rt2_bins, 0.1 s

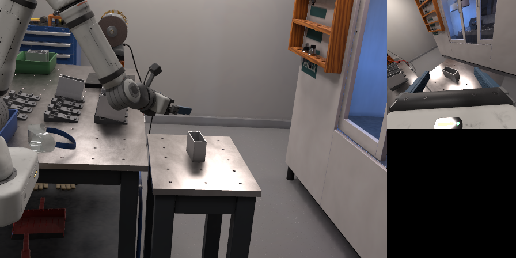R 561 141 242, 64 72 -27, 70 -69 -17, 110. Camera 422 -1250 615, 14 94 -31, 99 -12 8

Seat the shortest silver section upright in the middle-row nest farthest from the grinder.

0 134 136 123 118 131 138 0
